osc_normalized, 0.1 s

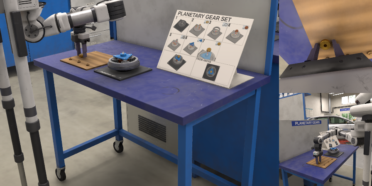R 562 205 25, 1 0 -100, 13 -99 0, 44. Base. Camera -322 -1540 549, 54 75 -37, 80 -60 -4

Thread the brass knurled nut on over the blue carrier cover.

[0.000, 0.000, 0.000, 0.000, 0.000, 0.000, 0.57, 0.000, 0.000, 0.000]
